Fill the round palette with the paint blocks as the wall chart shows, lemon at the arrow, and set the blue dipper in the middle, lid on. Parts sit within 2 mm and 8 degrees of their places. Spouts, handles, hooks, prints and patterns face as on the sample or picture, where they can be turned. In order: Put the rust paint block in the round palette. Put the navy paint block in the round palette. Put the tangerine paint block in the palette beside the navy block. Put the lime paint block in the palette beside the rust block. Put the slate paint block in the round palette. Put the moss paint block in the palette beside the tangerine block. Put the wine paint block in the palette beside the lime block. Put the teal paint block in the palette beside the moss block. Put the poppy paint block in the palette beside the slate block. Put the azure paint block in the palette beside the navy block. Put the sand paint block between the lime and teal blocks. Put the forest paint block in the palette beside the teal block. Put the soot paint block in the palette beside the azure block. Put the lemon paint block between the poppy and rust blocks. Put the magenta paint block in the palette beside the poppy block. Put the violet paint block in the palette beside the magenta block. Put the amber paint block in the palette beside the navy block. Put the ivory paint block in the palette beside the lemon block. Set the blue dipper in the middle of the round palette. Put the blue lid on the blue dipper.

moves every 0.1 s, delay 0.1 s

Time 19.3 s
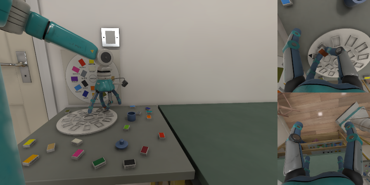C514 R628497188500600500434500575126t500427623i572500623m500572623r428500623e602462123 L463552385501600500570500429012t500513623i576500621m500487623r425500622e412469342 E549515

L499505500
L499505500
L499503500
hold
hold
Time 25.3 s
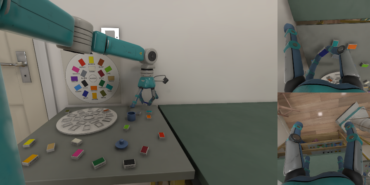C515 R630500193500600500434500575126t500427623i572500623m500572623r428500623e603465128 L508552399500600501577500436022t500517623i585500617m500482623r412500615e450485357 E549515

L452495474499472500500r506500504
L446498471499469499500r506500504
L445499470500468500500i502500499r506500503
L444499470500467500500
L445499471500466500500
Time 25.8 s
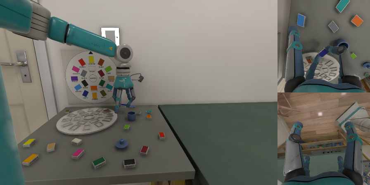C514 R628497188500600500434500575126t500427623i572500623m500572623r428500623e602462123 L478548379500600501599500489022t500517623i584500619m500482623r420500620e417470345 E549515

L445499471499467500500r503500501
L445499471499467500500r504500502
L444498471500467500500
L445499471500467500500
L451501474500471500500
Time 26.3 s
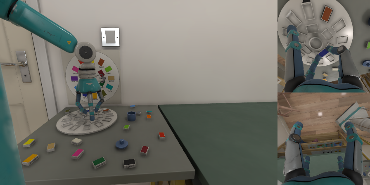C514 R628497188500600500434500575126t500427623i572500623m500572623r428500623e602462123 L445548361500600501584499555022t500517623i585500618m500482623r425500622e398453328 E549515

L458504479500475500500
L473506487499484500500
L486506494499492500500
L494505498
L498502500500499501500
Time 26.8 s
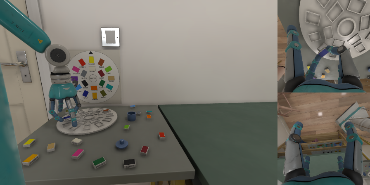C514 R628497188500600500434500575126t500427623i572500623m500572623r428500623e602462123 L434551356501600500570500571022t500517623i585500618m500482623r425500622e395446322 E549515

hold
hold
hold
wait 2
L500500499500500499500
L500501498
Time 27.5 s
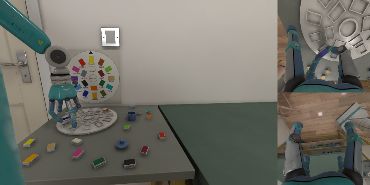C514 R628497188500600500434500575126t500427623i572500623m500572623r428500623e602462123 L434552356500600500570500571022t500517623i585500618m500482623r425500622e395447322 E549515

L499503498500499500500
L499504498
L499505499
L500505500
L500503500
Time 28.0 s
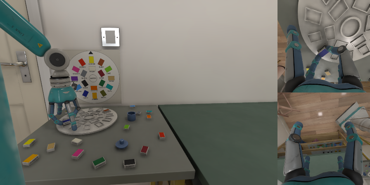C514 R628497188500600500434500575126t500427623i572500623m500572623r428500623e602462123 L434554356500600500569500572022t500517623i585500618m500482623r425500622e396448324 E549515

hold
hold
L500499500
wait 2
Lt500493497m500510496
L499498500t500498499m500504499
Lt500501500m500499500
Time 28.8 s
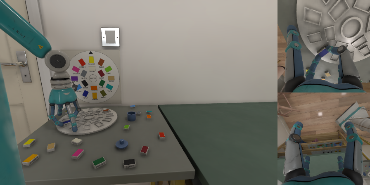C514 R628497188500600500434500575126t500427623i572500623m500572623r428500623e602462123 L434555356500600500569500572023t500518623i585500618m500482623r425500622e396448324 E549515

L500499500t500502500m500498500
L500500499t500503500m500497500
L500499499t500504500m500496500
L500496499t500507500i506500496m500493500r490500495
L500492500i508500494r488500494
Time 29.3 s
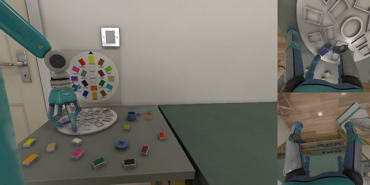C514 R628497188500600500434500575126t500427623i572500623m500572623r428500623e602462123 L434554355500600500569500572033t500523623i585500617m500477623r423500622e396448324 E549515

L500486500i506500495r488500493
L502483501500501500500r491500493
L513486503500504499500i503500497
L526492506500508500500r494500496
L542497510500513500500i505500496
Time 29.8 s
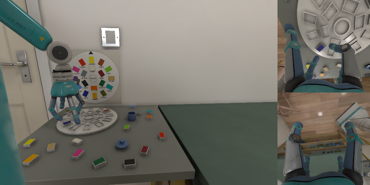C514 R628497188500600500434500575126t500427623i572500623m500572623r428500623e602462123 L442548358500600500576500566041t500527623i589500615m500473623r411500615e396448323 E549515

L556498513500516500500r495500496
L563499514500518500500r495500496
L565499515501520500500r495500496e532535535
L565498515501520500500i503500497
L566498515500520500500i503500497
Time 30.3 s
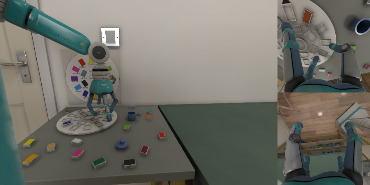C514 R628497188500600501434500575126t500427623i572500623m500572623r428500623e602461123 L477548366500600500594500535041t500527623i591500613m500473623r405500609e411465341 E549515

L565500514500520500500
L564499514500519499500i503500498
L557502512500517499500
L548505510501515500500
L532509507501510500500i504500496
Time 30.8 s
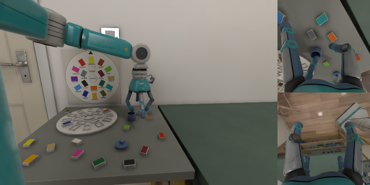C514 R628497188500600500434500575126t500427623i572500623m500572623r428500623e602462123 L506549372500600500600500505041t500527623i593500611m500473623r404500609e438480351 E549515

L516510504501505499500
L505508501
L500504500500500500500
hold
hold
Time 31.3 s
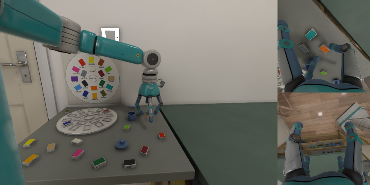C514 R629497188500600500434500575126t500427623i572500623m500572623r428500623e602462123 L510553373501600500600499501041t500527623i596500608m500473623r404500609e443483351 E549515

hold
L499500498t500496500m500505500
L500503498t500495500m500506500
L500507498t500495500
L500509499500501500500t500495500m500506500
L499507499t500495500m500506500
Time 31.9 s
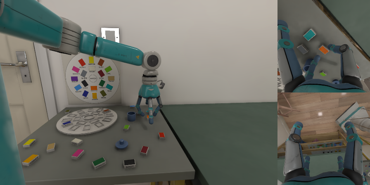C514 R628497188500600500434500575126t500427623i572500623m500572623r428500623e602462123 L510556373501600500600499500030t500521623i596500608m500478624r404500609e443484351 E549515

L499504500t500495500m500506500
Lt500495500m500506500
Lt500495500m500506500
Lt500495500m500506500
L500499499t500495500m500506500
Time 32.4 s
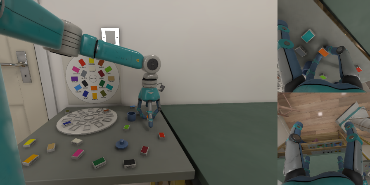C514 R628497188500600500434500575126t500427623i572500623m500572623r428500623e602462123 L510558373500600500600500500016t500515623i596500608m500485624r404500609e443485351 E549515

L500497499t500498499m500504498
L500493499t500495497i498500502m500509495r501500500
L499485500t500492495i496500503m500513492r504500503e499490501
L497478499500498499500t500490494i495500504m500513492r506500505
L489479497500493499500t500490495i495500504m500513493r506500505
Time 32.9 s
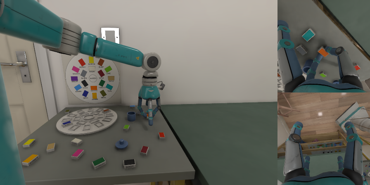C514 R628497188500600500434500575126t500427623i572500623m500572623r428500623e602462123 L510553373501600500600499500013t500513623i594500610m500488623r408500613e442481351 E549515

L478484496500488500500i495500504r504500503
L464491493500480500500i495500504r503500502
L453496490500472500500i494500504
L445499488500468500500i494500504
L444499488500468500500i494500504r502500501
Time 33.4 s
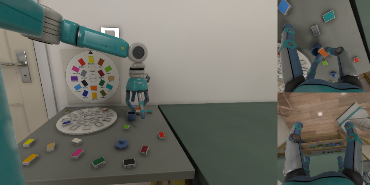C514 R628496188500600500434500575126t500427623i572500623m500572623r428500623e602462123 L489548368501600501591499542012t500513623i586500616m500487623r415500617e422473347 E549515

L444499489499467500500i494500503r503500502
L443499489499467500500i494500503r503500502
L444499488500467500500i494500503r503500502
L445499488500468500500r501500501
L450501490499471500500i496500502
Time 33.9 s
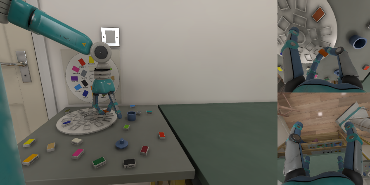C514 R628496188500600500434500575126t500427623i572500623m500572623r428500623e602462123 L459548362501600501550499587012t500513623i578500621m500487623r418500619e402458334 E549515

L458504492499475500500
L473506494500484500500r498500499
L485507497500492501500
L495505499
L499503500
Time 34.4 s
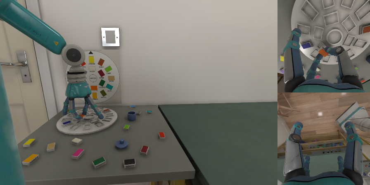C514 R628496188500600500434500575126t500427623i572500623m500572623r428500623e602462123 L446551360501600500525500597012t500513623i575500622m500487623r417500619e398453328 E549515

L500500500500500500500
hold
hold
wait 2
L500500499
hold
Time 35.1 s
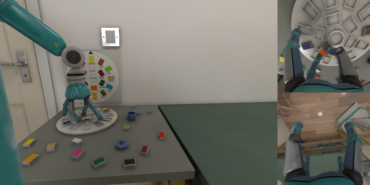C514 R628496188500600500434500575126t500427623i572500623m500572623r428500623e602462123 L446552359501600500525500597012t500513623i575500622m500487623r416500619e398453328 E549515

L500502500
L500504500
L500505500
L500504499
L500502499
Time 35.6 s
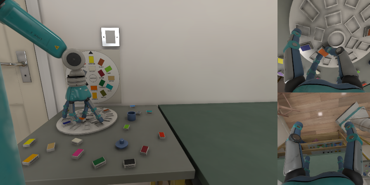C514 R628496188500600500434500575126t500427623i572500623m500572623r428500623e602462123 L446554359500600500525500597012t500513623i575500622m500487623r416500619e398454329 E549515

L500501500
hold
hold
L499498500t500493496m500510495
Lt500497499m500503499
Lt500501500m500499500r499500500
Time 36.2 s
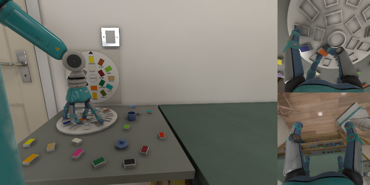C514 R628496188500600500434500575126t500427623i572500623m500572623r428500623e602462123 L446555360501600500525500597013t500513623i575500622m500487623r416500619e399454330 E549515

L500500499t500502500m500498500
Lt500503500m500497500
L500499500t500504500m500496500
L500496500t500513500i510500495m500488500r494500496
L500492500t500516500i512500494m500484500r491500493
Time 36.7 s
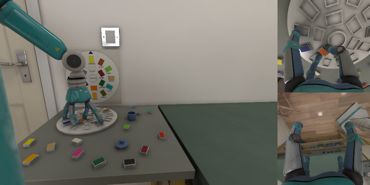C514 R628496188500600500434500575126t500427623i572500623m500572623r428500623e602462123 L446554359501600500525500597024t500519623i577500621m500482623r415500618e399454329 E549515

L500486500i512500493r492500494
L502483499i511500492
L510486498500499500500i509500493r496500497
L521492496501498500500i508500494
L538496494500496501500i505500496
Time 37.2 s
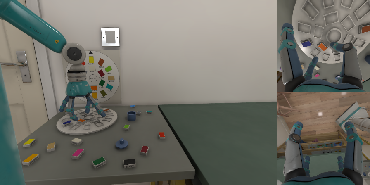C514 R628496188500600500434500575126t500427623i572500623m500572623r428500623e602462123 L451548359501600501524499597051t500532623i594500611m500468623r408500612e399453329 E549515

L551498492500495502500r497500497
L560499490501495503500i501500499r497500497e531532532
L561500490501494503500r497500497e540532532
L555503491500494502500r498500498
L544507492500495501500
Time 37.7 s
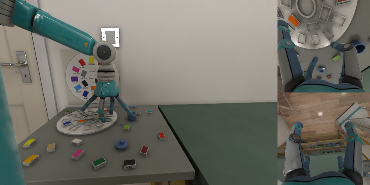C514 R629497188500600500434500575126t500427623i572500623m500572623r428500623e602462123 L478549354496600501515499599051t500532623i596500609m500468623r407500612e415470344 E549515

L529508495
L513509497500499501500r498500498
L504507499r498500498
Lr498500498
L499500500
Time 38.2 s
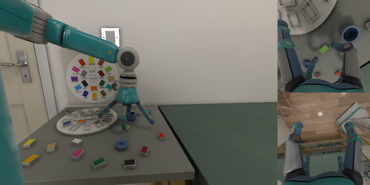C514 R628497188500600500434500575126t500427623i572500623m500572623r428500623e602462123 L489553353494600501511500599051t500532623i596500609m500468623r410500613e423476348 E549515

hold
Lr496500497
hold
L500499499t500495500m500505500r494500495
L500500499500501499500
L500501499500502499500t500495500m500505500r497500497
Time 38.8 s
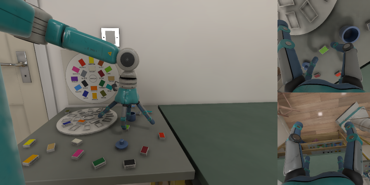C514 R628497188500600500434500575126t500427623i572500623m500572623r428500623e602462123 L489553353495600501511500599047t500530623i596500609m500470623r406500611e423476348 E549515

L499503498500503500500t500497499m500504499
L499506498500503500500t500493498i497500503m500510497r501500501
L500508499t500498499i500500501m500503499r498500499
L500508499t500496499i498500502m500507498r499500499
L500505499t500502501i501500499m500496501r497500497
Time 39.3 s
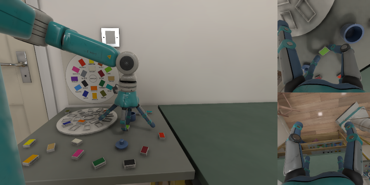C514 R628497188500600500434500575126t500427623i572500623m500572623r428500623e602462123 L489557352495600501515500599032t500523622i595500609m500478622r406500611e424478348 E549515

hold
L499500500
Lt500503501i502500498m500497501
hold
Lt500503502m500498502
Lt500499501m500501501
L499499500t500497501m500503501
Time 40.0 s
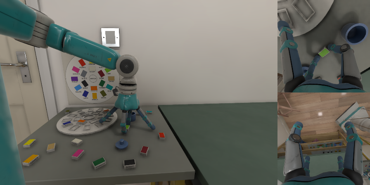C514 R628497188500600500434500575126t500427623i572500623m500572623r428500623e602462123 L489558352496600501515500599034t500524623i595500610m500476623r406500611e424478348 E549515

Lt500496500m500504500
Lt500495500m500505500
Lt500495500m500505500
Lt500495500m500504500
L500499500t500495500m500505500
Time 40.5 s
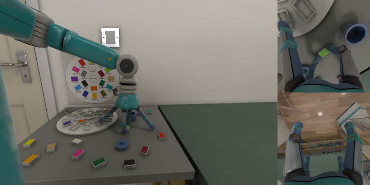C514 R628497188500600500434500575126t500427623i572500623m500572623r428500623e602462123 L489558352496600501515500599025t500518624i595500610m500480623r406500611e424478348 E549515

L500497500t500497498i501500499m500505498r498500498
L500494500t500494496i499500501m500510495r500500499
L499487500t500491495i496500503m500515493r503500502
L499481500500501500500i494500505m500513494r505500504
L497480502500505500500i494500505m500513494r505500503
